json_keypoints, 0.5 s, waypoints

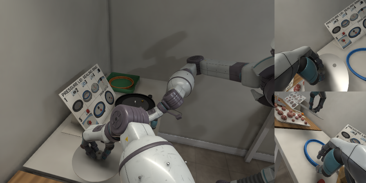R 633 8 51, 16 10 -98, 84 51 19, 23, tips 21 36 153, 34 79 155, 9 80 154. L 726 300 198, 4 -1 -100, -100 4 -4, 17, tips 21 -38 153, 33 -77 154, 8 -74 154. Camera 485 671 730, 24 -82 -52, -95 -30 5
{"right": {"points": [614.0, -3.9, 168.5, 615.0, -2.7, 46.6, 650.9, 19.1, 54.6], "thumb": [21.5, 36.4, 153.2], "index": [33.6, 79.4, 154.8], "middle": [9.1, 79.5, 154.5]}, "left": {"points": [720.9, 301.2, 318.1, 707.3, 301.1, 197.5, 744.3, 299.6, 199.0], "thumb": [21.1, -38.3, 153.1], "index": [33.4, -77.3, 153.9], "middle": [8.5, -74.2, 153.7]}}

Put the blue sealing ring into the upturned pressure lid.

{"right": {"points": [614.8, -4.8, 137.2, 616.6, -3.2, 15.3, 652.7, 18.3, 23.7], "thumb": [21.5, 36.2, 153.9], "index": [33.8, 80.0, 154.9], "middle": [8.7, 79.3, 154.4]}, "left": {"points": [721.5, 299.1, 319.3, 714.1, 299.5, 199.0, 737.5, 298.5, 199.8], "thumb": [23.0, -58.7, 146.7], "index": [31.3, -63.7, 149.1], "middle": [8.7, -65.9, 149.8]}}
